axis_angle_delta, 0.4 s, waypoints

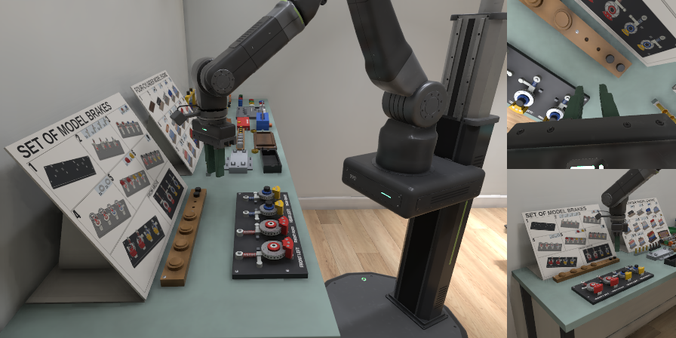R 583 -106 91, -1 0 -100, 31 -95 0, 24. Base. Camera 825 612 405, -40 -83 -38, -90 43 0

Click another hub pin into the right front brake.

position: 4.3 -2.6 -1.0; rotation: 0.02 -0.01 1.00 11.9
base: 0.0 0.0 0.0
